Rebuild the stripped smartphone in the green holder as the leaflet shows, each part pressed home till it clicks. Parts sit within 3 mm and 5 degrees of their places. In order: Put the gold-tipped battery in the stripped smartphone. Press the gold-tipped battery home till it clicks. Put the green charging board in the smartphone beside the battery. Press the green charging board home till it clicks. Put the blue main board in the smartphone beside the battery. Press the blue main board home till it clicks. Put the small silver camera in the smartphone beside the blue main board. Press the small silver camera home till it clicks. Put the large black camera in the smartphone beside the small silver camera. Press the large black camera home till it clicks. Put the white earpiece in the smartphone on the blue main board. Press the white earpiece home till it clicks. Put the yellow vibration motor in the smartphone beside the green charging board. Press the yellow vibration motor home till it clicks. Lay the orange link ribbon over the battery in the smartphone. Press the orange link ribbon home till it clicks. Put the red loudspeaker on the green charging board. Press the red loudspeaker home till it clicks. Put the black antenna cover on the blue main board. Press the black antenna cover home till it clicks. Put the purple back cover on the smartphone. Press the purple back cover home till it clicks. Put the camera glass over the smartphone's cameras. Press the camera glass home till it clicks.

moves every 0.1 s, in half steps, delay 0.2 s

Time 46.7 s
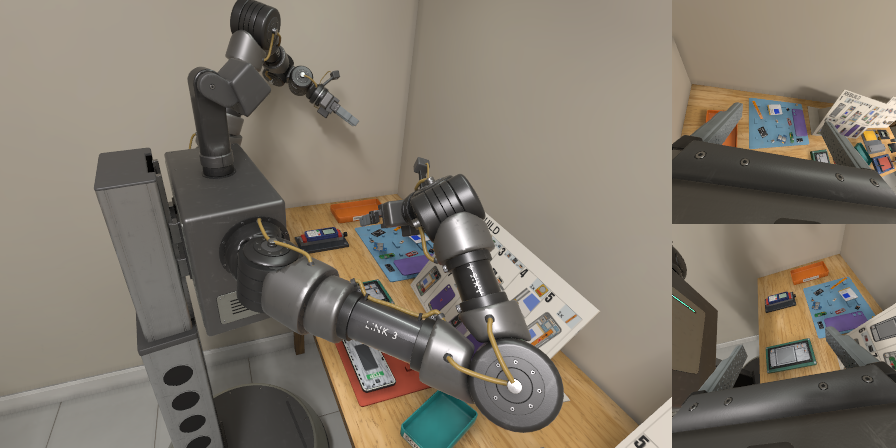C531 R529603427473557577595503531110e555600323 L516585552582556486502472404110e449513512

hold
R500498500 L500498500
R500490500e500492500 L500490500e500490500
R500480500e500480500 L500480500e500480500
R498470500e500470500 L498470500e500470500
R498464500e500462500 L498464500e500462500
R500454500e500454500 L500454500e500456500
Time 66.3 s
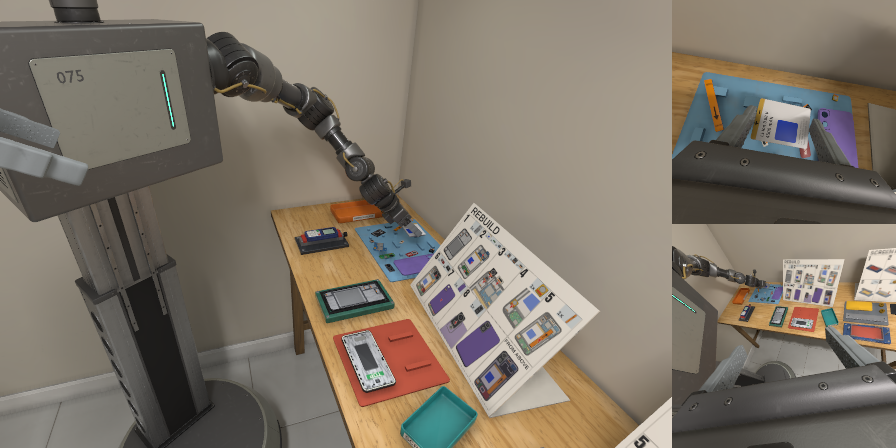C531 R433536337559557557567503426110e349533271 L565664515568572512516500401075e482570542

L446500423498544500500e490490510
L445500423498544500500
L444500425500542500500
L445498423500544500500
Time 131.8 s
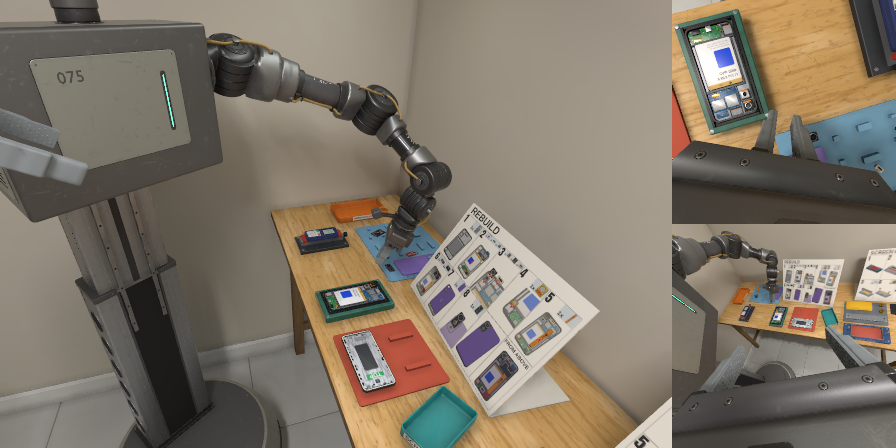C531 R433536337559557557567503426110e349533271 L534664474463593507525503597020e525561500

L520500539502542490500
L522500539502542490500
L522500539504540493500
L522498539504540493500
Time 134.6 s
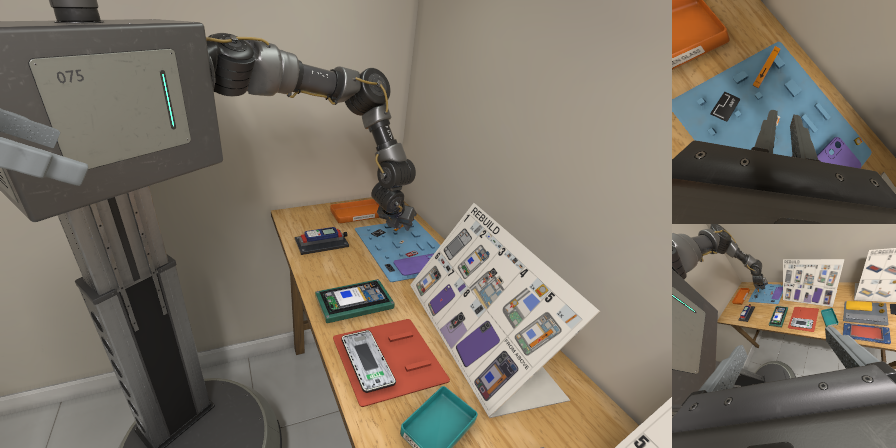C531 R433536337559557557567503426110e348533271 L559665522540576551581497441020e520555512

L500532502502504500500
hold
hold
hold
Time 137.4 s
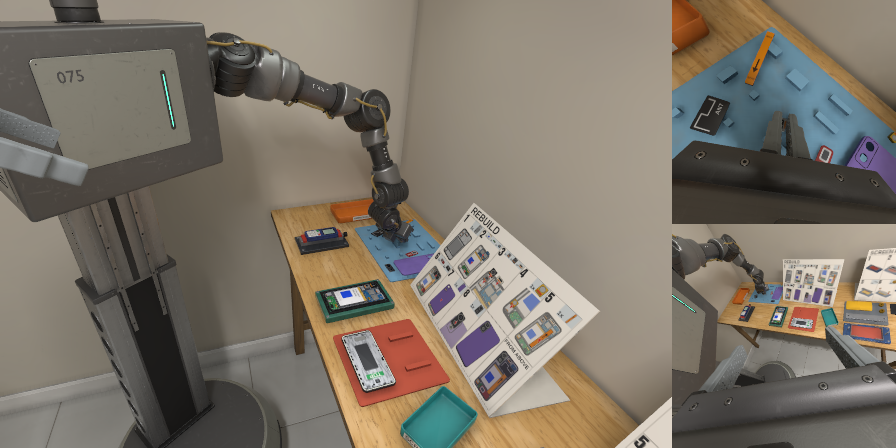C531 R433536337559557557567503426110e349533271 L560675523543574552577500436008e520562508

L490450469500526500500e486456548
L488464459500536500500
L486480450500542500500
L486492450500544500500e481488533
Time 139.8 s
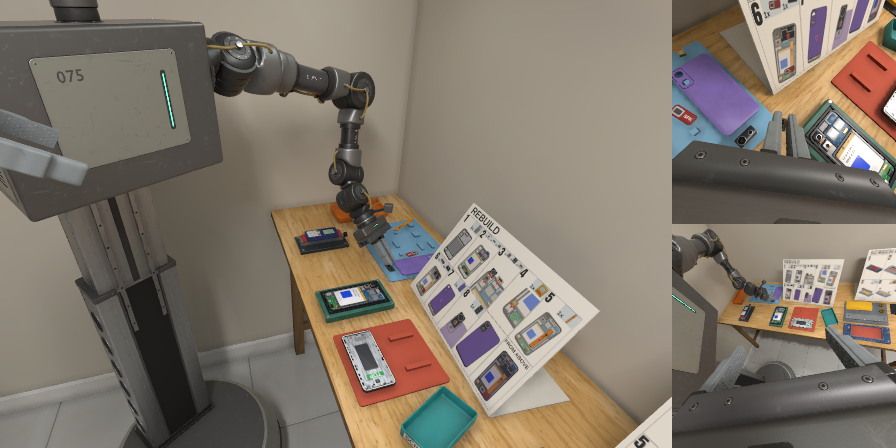C531 R433536337559557556567503426110e348533271 L541664467550574455433501426008e511555525

L476500450498544500500
L475504452498544500500
L475514452500542500500
L475522454500540500500
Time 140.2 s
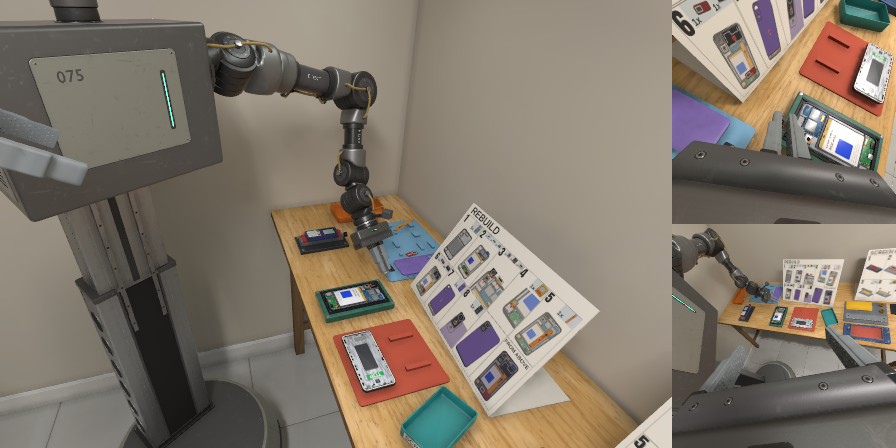C531 R433536337559557556567503426110e348533271 L536664457534574443414500449008e513555523

L480534467500530502500
L488540479500518502500
L495530493
hold
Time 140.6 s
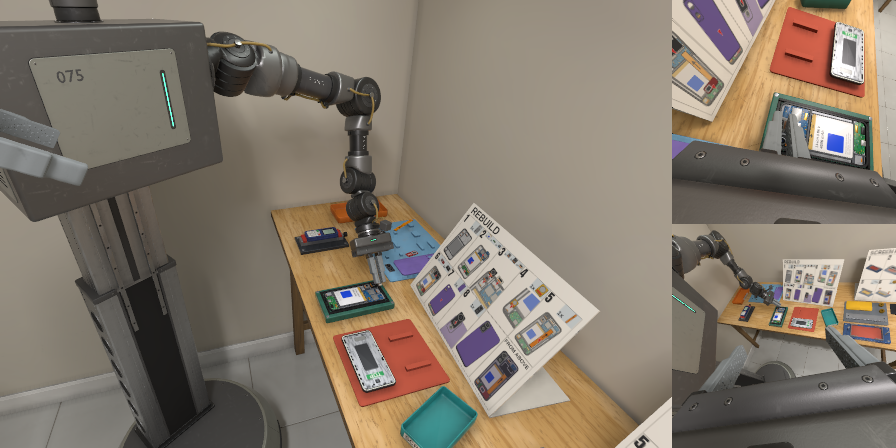C531 R433536337559557556567503426110e348533271 L532670450521574437405500468008e515560517

hold
hold
hold
hold
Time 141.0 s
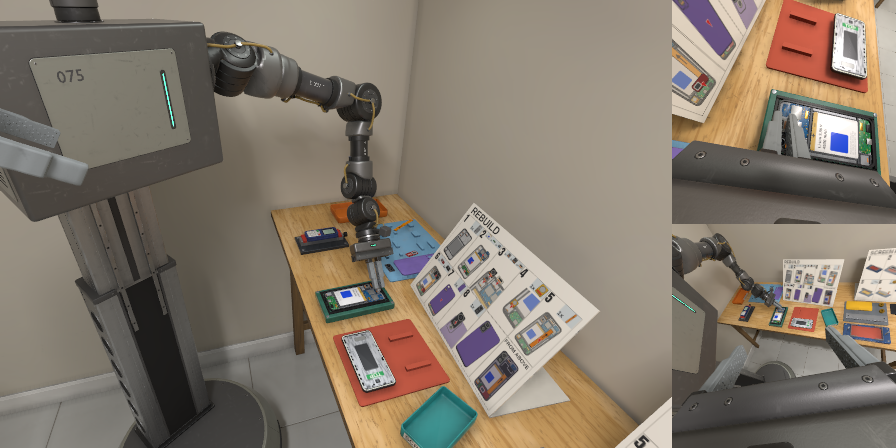C531 R433536337559557556567503426110e348533271 L532672450521574437405500468008e515561516

hold
L500506500
L500512500
hold
L500504500500500500507
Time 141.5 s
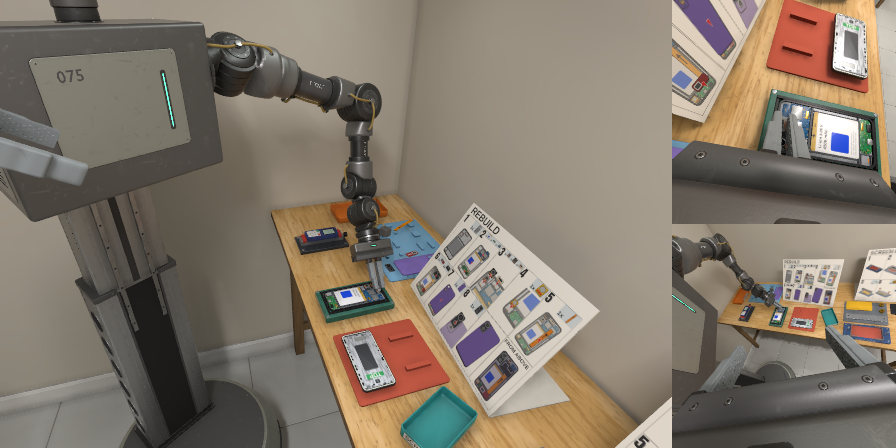C531 R433536337559557556567503426110e348533271 L532673450521574437405500468008e515562516

hold
hold
hold
hold
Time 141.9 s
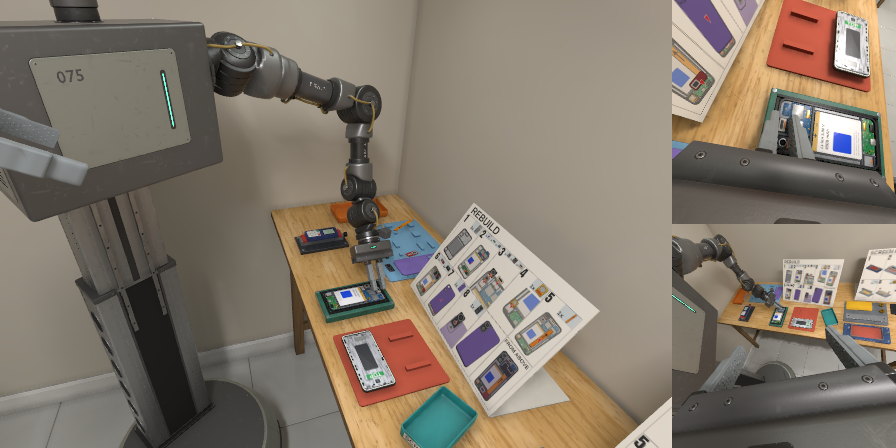C531 R433536337559557556567503426110e348533271 L532673450521574437405500468015e515562516

L500494500
L500490500
L500490500
hold
hold
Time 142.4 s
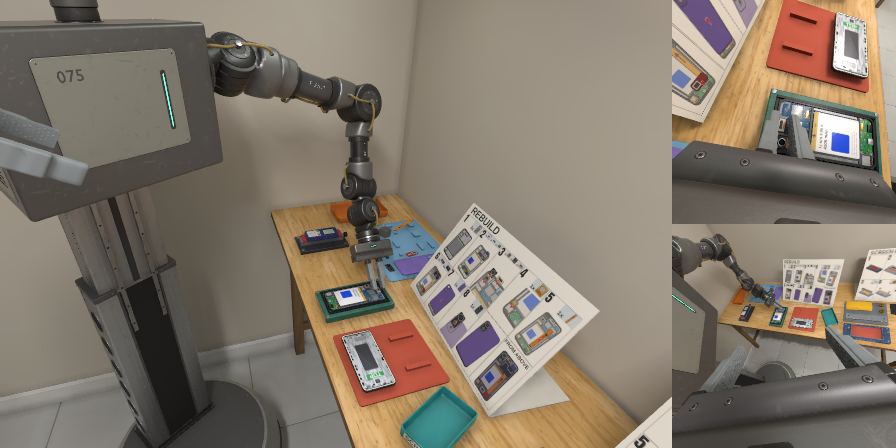C531 R433536337559557556567503426110e348533271 L532672450521575437405500468015e515561516

hold
L502500500500500498485
hold
hold
hold
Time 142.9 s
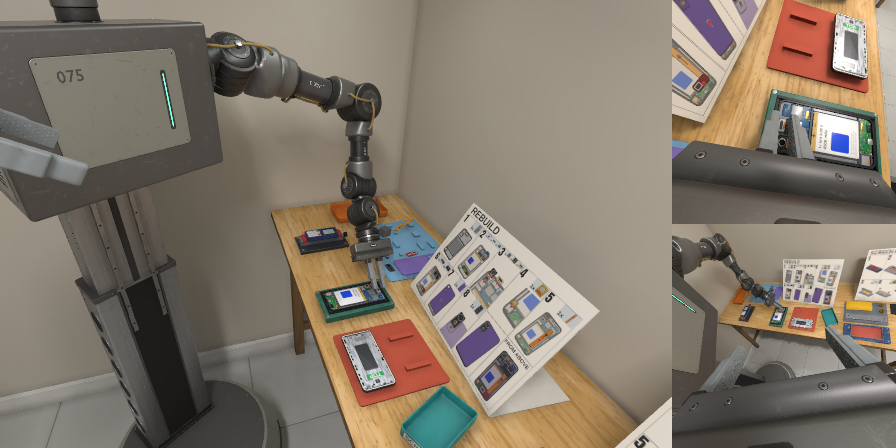C531 R433536337559557556567503426110e348533271 L532672450521574437405500468000e515561516

L500502498
L500510498
L500516498
L500520498
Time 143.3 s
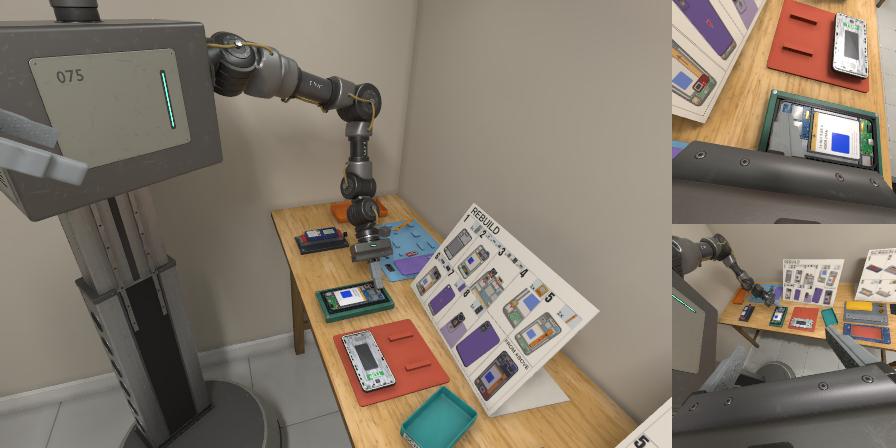C531 R433536337559557556567503426110e348533271 L532673450521574437405500468000e515562516

L500522498
L500520498
L500514498502502502500
L500506500
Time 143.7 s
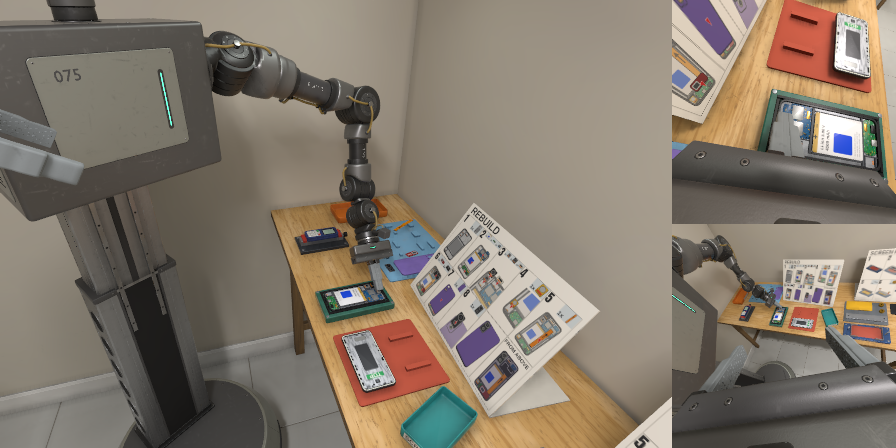C531 R432536337559557557567503426110e348533271 L532673450522574436405501468000e515563515

L500496502
L500488502
hold
L498500502
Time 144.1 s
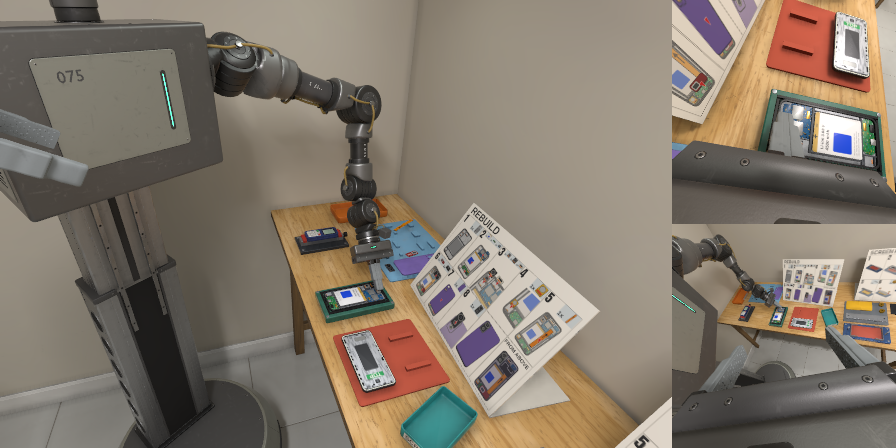C531 R433536337559557556567503426110e348533271 L533673450521574436405500469000e515562516

L498510502
hold
hold
hold
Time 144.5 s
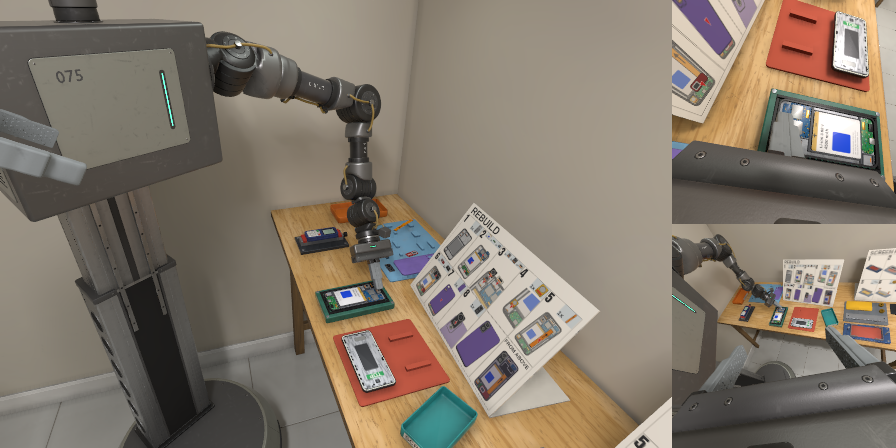C531 R433536337559557556567503426110e348533271 L532673450521574436405500469000e515562516

hold
L500482500
L502462502500498500523
L508450512500488500500
L514456523500476500500
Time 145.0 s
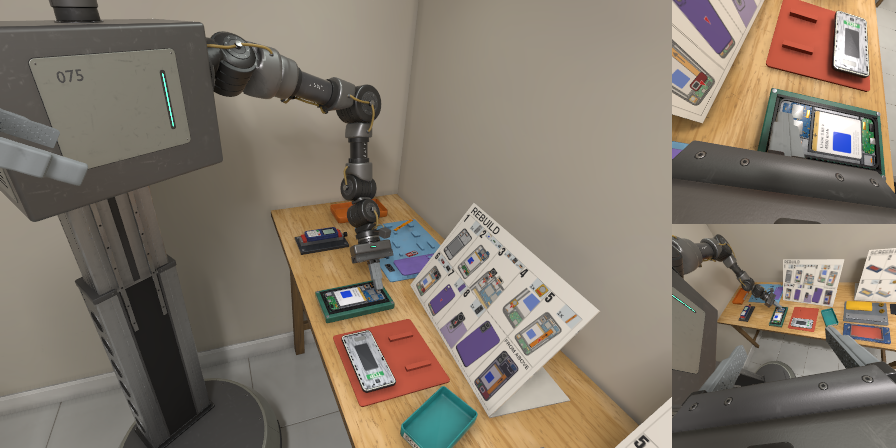C531 R433536337559557557567503426110e348533271 L532671450521574436405500469000e515560518

L522472533498466500500
L526486540498462498500
L534496544498460498500
L539500547498458500500
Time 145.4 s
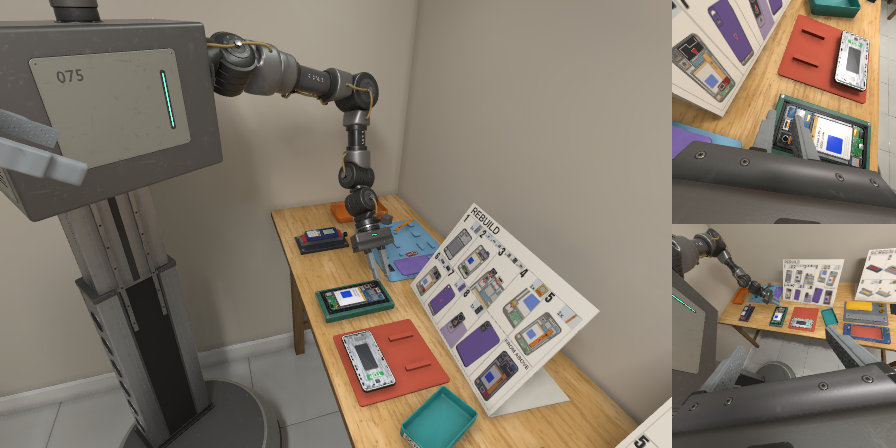C531 R433536337559557557567503426110e348533271 L535664455531574440411500453023e513555523

L546500546498456500500
L549500547498458498500
L558500547498458498500
L563500550500458498500
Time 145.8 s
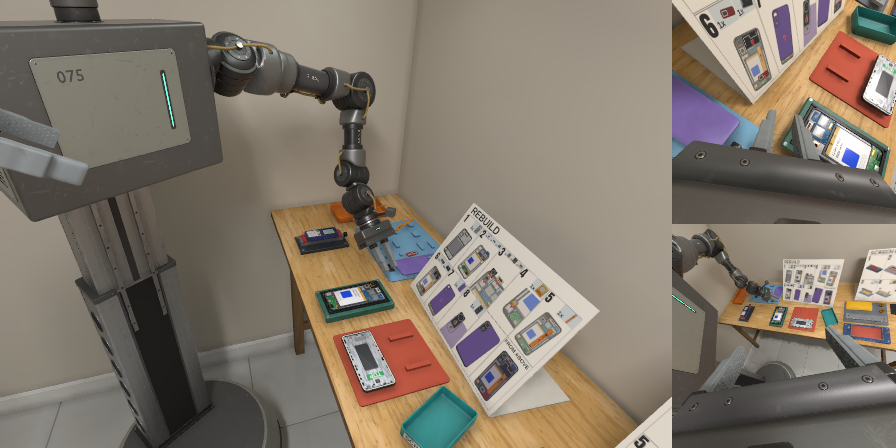C531 R433536337559557557567503426110e348533271 L543663464547573451428500430023e511556525

L572500548500458498500
L577500551500458498500
L586500550498458498500
L591498554498458498500e513500484
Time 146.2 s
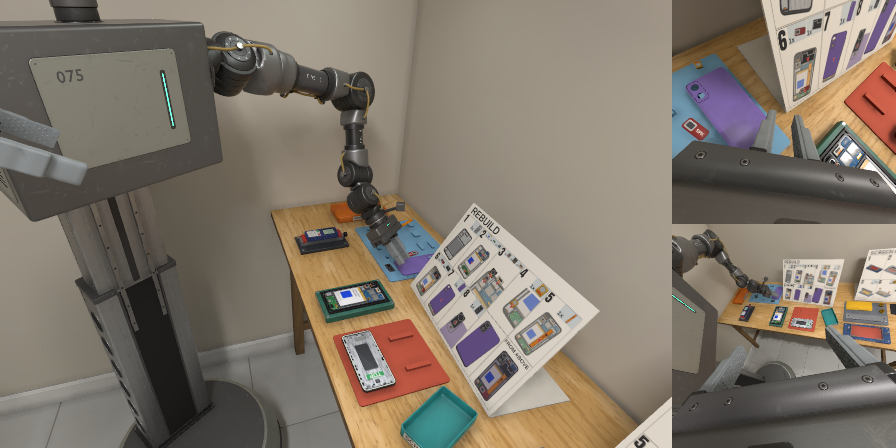C531 R433536337559557556567503426110e348533271 L556664474560572466450500413023e511556524

L597498553500456498500
L601498554500456498500
L607500553500458498500
L607502553500460498500
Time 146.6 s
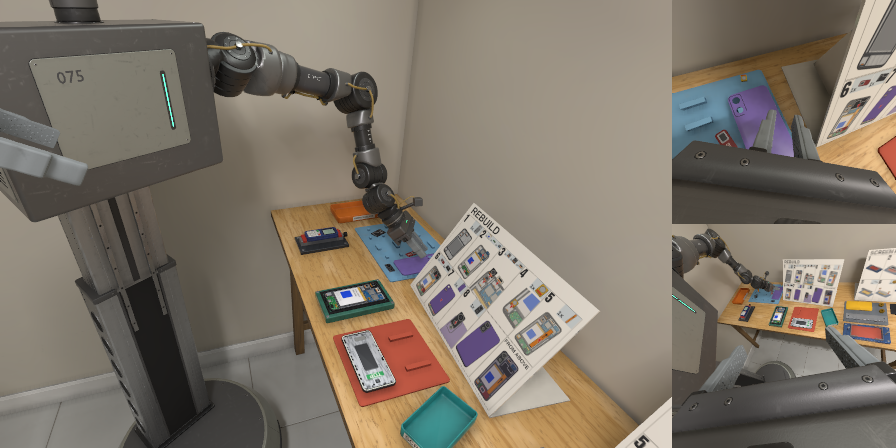C531 R433536337559557556567503426110e349533271 L574663484568571484477500403023e514557521

L597516547500464500500
L578532537502470500500
L548544522502482500500
L521544508
